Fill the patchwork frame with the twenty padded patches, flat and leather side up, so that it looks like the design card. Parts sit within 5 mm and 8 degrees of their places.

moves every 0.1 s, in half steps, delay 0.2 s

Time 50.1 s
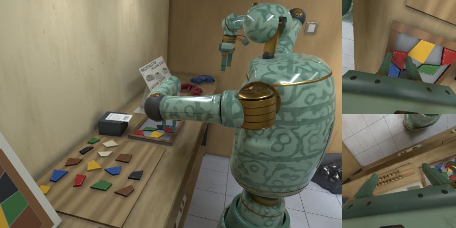C524 R575574566500600500457501410110e646509560 L504638512500600498402500521034e494580441

hold
L498500499502500501500
hold
hold
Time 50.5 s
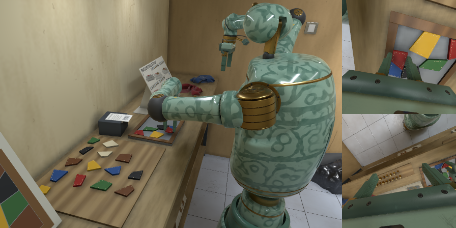C524 R575574566500600500457500410110e647509560 L504640514500600499403500526034e496582444

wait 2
L501498498
L499498497
hold
L501500498
hold
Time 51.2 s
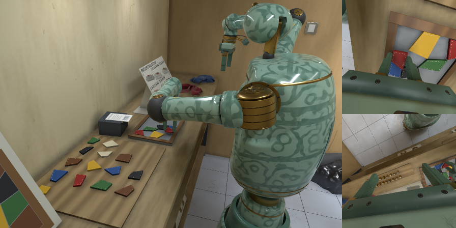C524 R575574566500600500457500410110e647509560 L504640514499600499403499526034e496582443

hold
L501502498
L499506497
L501510498
L501512498
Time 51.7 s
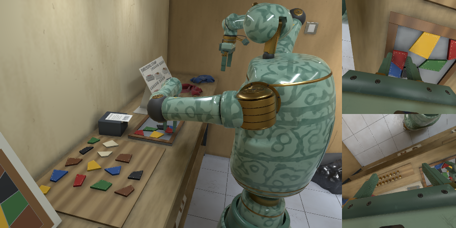C524 R575574566500600500457500410110e647509560 L504640514499600499403499526034e496582443

hold
L500504500500500500510
L500502500500500500508
hold
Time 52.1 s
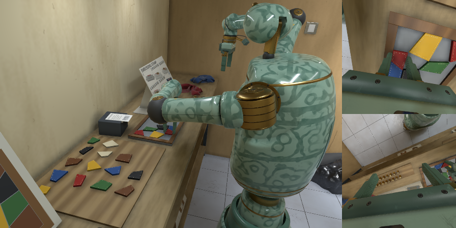C524 R575574566500600500457500410110e647509560 L504642514499600499403499526034e496583443

hold
hold
hold
L501484498
L500472496
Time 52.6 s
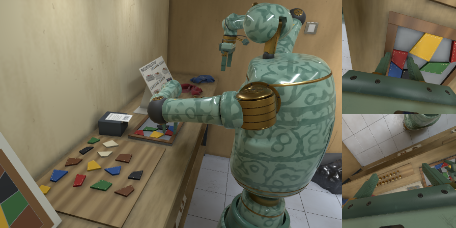C524 R575574566500600500457500410110e647509560 L504643514499600499403499526042e496583443

L493466478
L484470457
L474474429498502499500
L467478405498504499500
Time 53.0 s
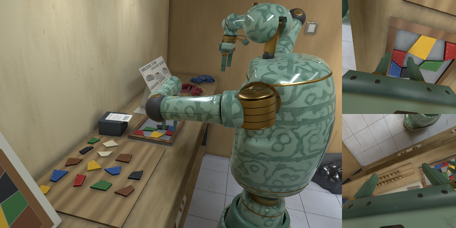C524 R575574566500600500457500410110e647509560 L503638511499600499403499526042e494580441

L460486385
L456494374500504500512
L455498373498504499500
L456500372498504499500e495506370
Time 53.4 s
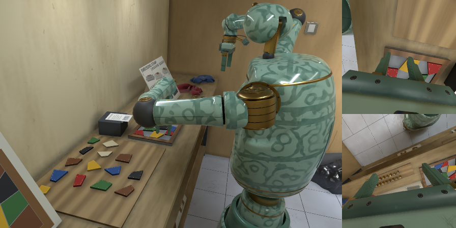C524 R575574566500600500457500410110e647509560 L496634491499600500404499528042e487577423

L456500374498504499500
L456502372498504499500
L456502372498504499500
L456502374498504499500
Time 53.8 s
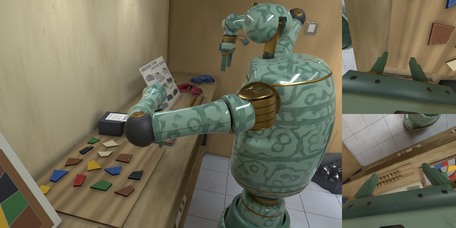C524 R575574566500600500457500410110e647509560 L487634465499600500405499531054e485578396

L459506382
L464512394498502499500
L470516416
L477516438497502501500
